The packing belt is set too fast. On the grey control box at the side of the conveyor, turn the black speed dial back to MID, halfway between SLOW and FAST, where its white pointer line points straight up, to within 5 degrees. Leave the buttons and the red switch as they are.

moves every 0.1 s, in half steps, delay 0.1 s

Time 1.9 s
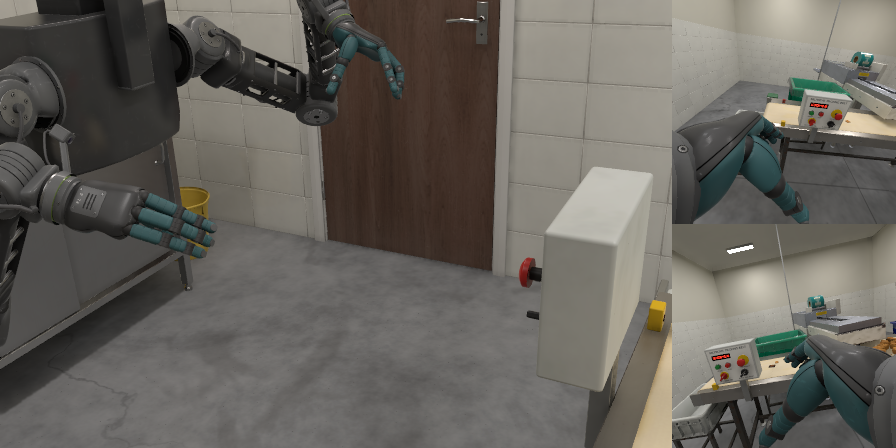C524 R443598468571562534561471427096t515488623i521606624m504606625r487607622e348645506 L502585590487576437403502522096t515512623i521394624m504394625r487393622e478615689

hold
B505500500
B518500500
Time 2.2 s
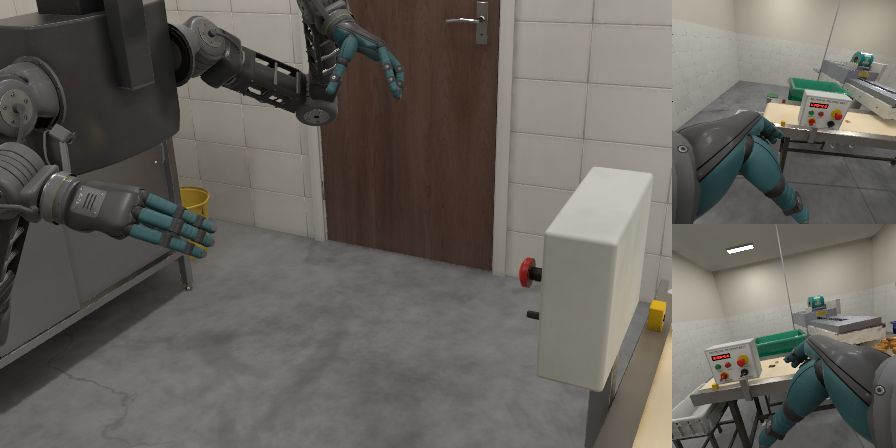C524 R443598468570562534561471427096t515488623i521606624m504606625r487607622e348645506 L503585589487576437403501522096t515512623i521394624m504394625r487393622e478615689

B534500500
B546500500
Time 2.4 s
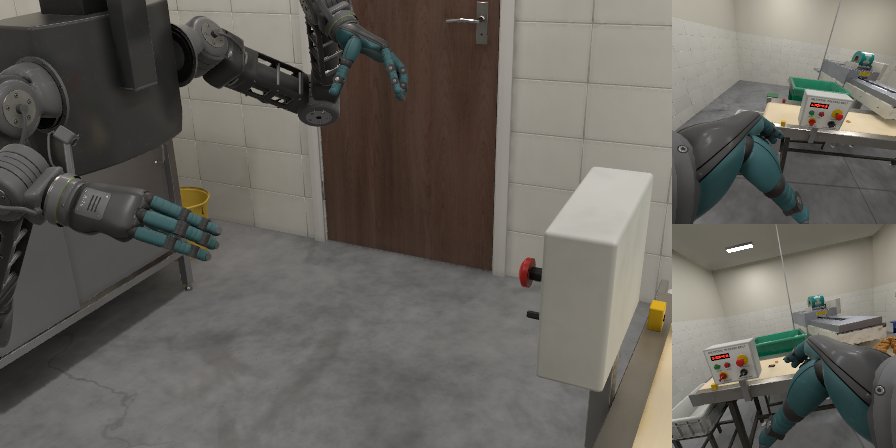C524 R450598463571562534561471427096t515488623i521606624m504606625r487607622e354645502 L510585585487576437403501522096t515512623i521394624m504394625r487393622e484615686

B551500500
B547500500
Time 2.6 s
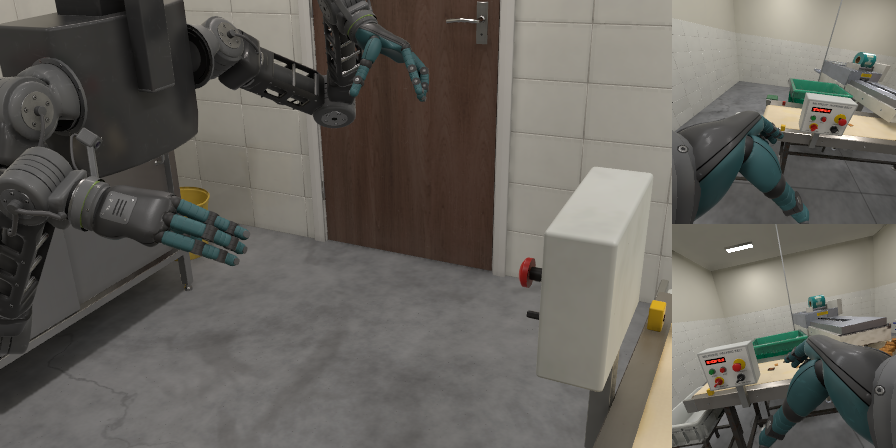C524 R461598458571562534561470427096t515488623i521606624m504606625r487607622e363645497 L521585579487576437403502522096t515512623i521394624m504394625r487393622e493615680

B536500500
B520500500
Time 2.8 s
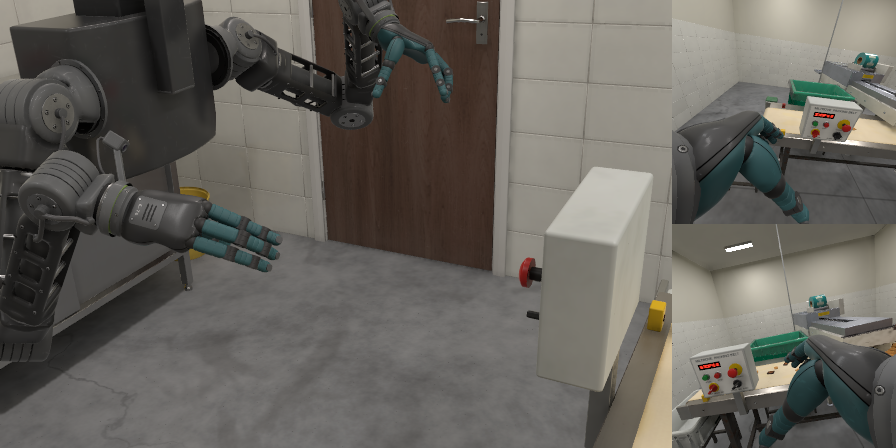C524 R466598454571562534561470427096t515488623i521606624m504606625r487607622e371645493 L526585576487576437403502522096t515512623i521394624m504394625r487393622e501615676

hold
hold
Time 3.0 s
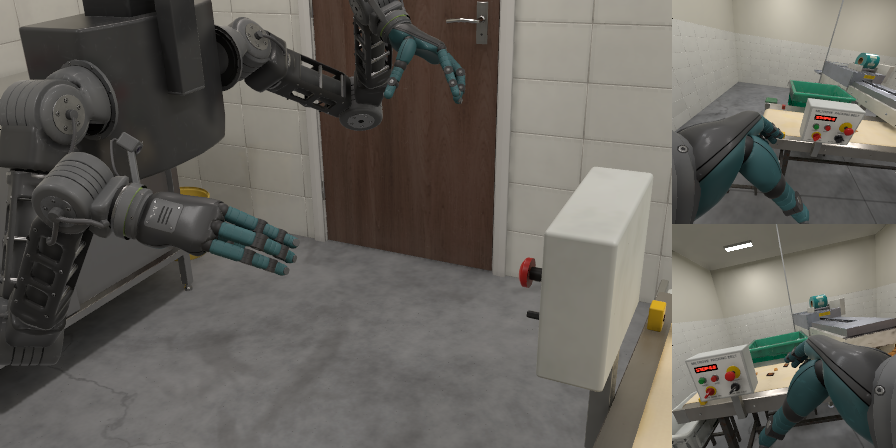C524 R467598454571562534561471427096t515488623i521606624m504606625r487607622e372645492 L527585575487576437403502522096t515512623i521394624m504394625r487393622e503615675

hold
hold
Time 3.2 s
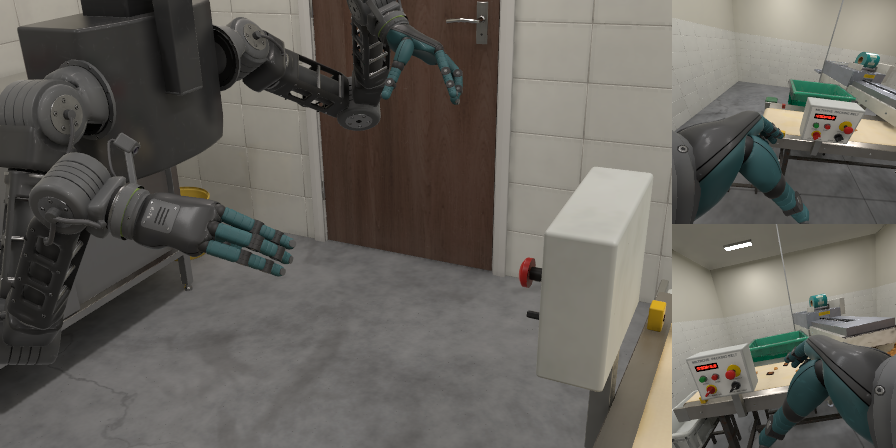C524 R466598454571562534561471427096t515488623i521606624m504606625r487607622e372645492 L526585576487576437403501522096t515512623i521394624m504394625r487393622e502615675

hold
hold
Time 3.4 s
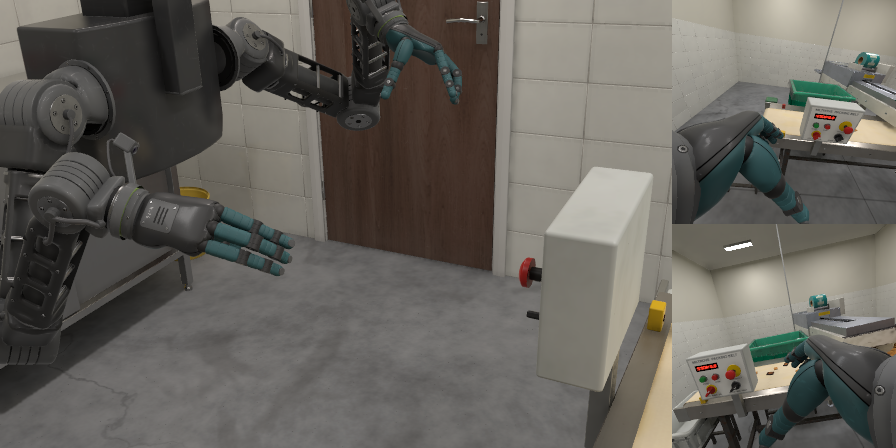C524 R467598454571562534561470427096t515488623i521606624m504606625r487607622e372645492 L527585576487576437403502522096t515512623i521394624m504394625r487393622e502615675

hold
Re492498496
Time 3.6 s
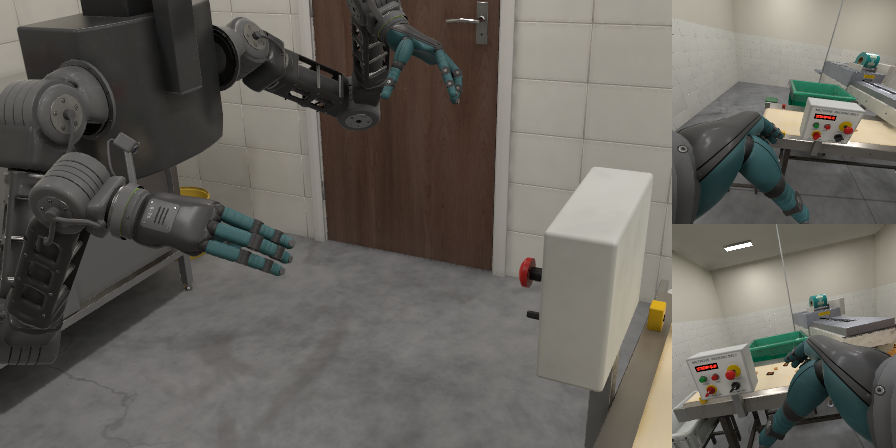C524 R467598454571562534561471427096t515488623i521606624m504606625r487607622e372645492 L526585576487576437403502522096t515512623i521394624m504394625r487393622e502615675

Re464484484
Re437470471
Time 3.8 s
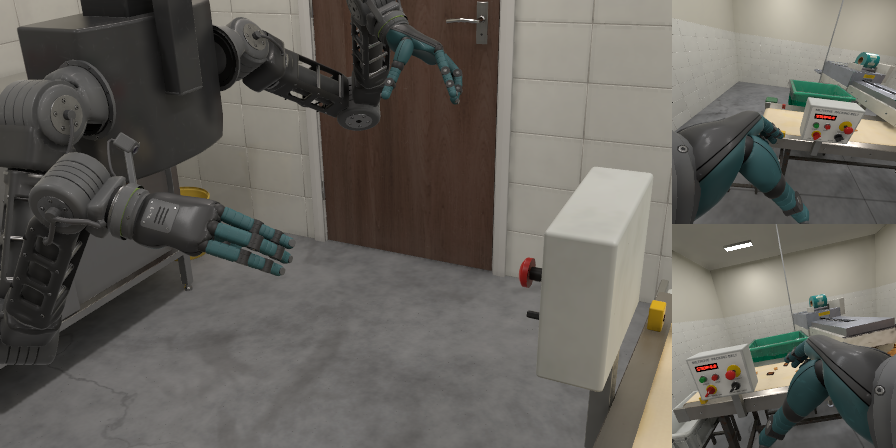C524 R467598454571562534561470427096t515488623i521606624m504606625r487607622e369644491 L527585576487576437403502522096t515512623i521394624m504394625r487393622e502615675

Re425460465
Re427454464
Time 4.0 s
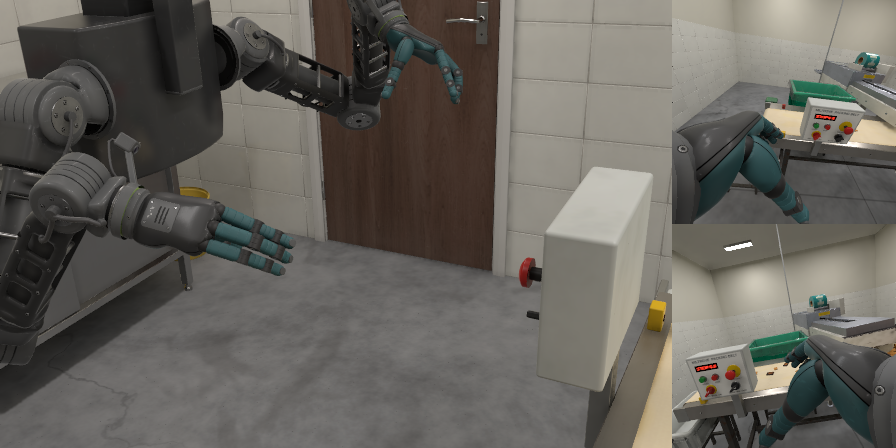C524 R467598454570562534561471427096t515488623i521606624m504606625r487607622e361640487 L527585576487576437403502522096t515512623i521394624m504394625r487393622e502615675

Re431450466
Re435446468
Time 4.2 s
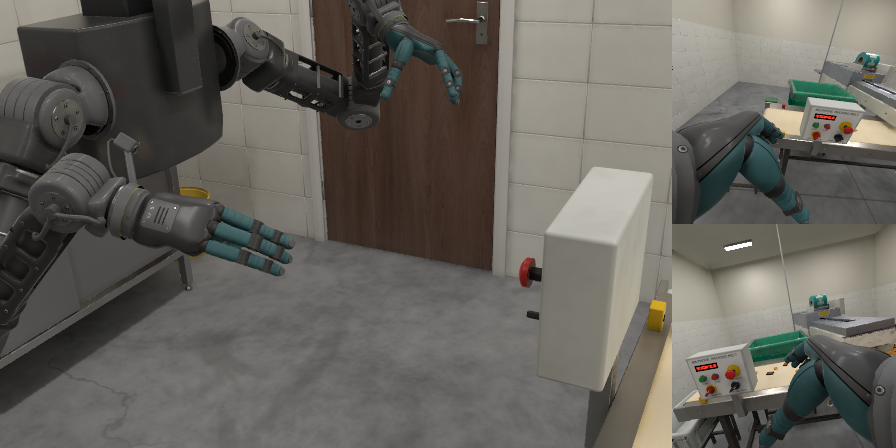C524 R467598454570562534561471427096t515488623i521606624m504606625r487607622e354634483 L527585576487576437403502522096t515512623i521394624m504394625r487393622e502615675

Re439440470
Re444438474
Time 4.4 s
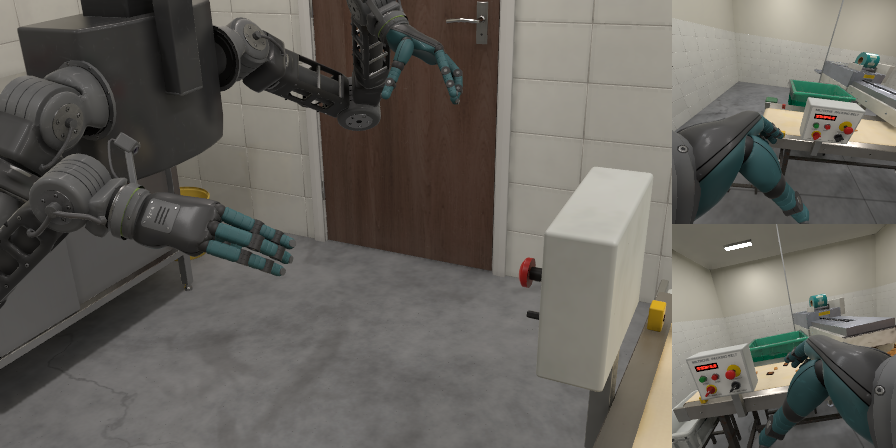C524 R467598454570562534561471427096t515488623i521606624m504606625r487607622e347628480 L527585576487576437403502522096t515512623i521394624m504394625r487393622e502615675

Re448436476
Re454434477
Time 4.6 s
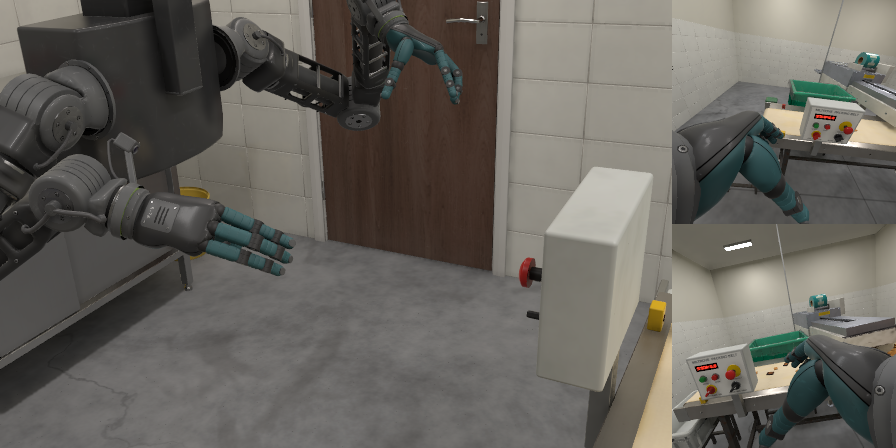C524 R467598454571562534561470427096t515488623i521606624m504606625r487607622e341621477 L527585576487576437403502522096t515512623i521394624m504394625r487393622e502615675

Re460434479
R504502502502498496500t500510501i500490501m500489500r500489500e472450485
